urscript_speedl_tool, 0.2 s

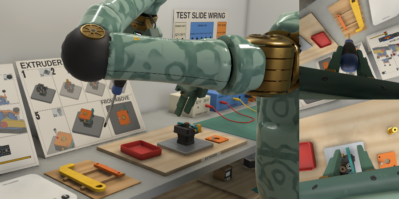R 119 332 1329, -28 92 27, 68 -1 73, 36. L -56 159 1002, -28 92 26, -95 -24 -19, 29. Base. Camera 450, 1 22 98, 100 -4 0

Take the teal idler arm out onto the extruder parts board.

speedl(in_tool([-0.015, -0.016, 0.039, 0.07, -0.01, -0.06]), a=5) # right
rq_move(219) # right
speedl(in_tool([0.000, 0.000, 0.000, 0.00, 0.00, 0.00]), a=5) # left
rq_move(255) # left
set_base([0.000, 0.000, 0.00])
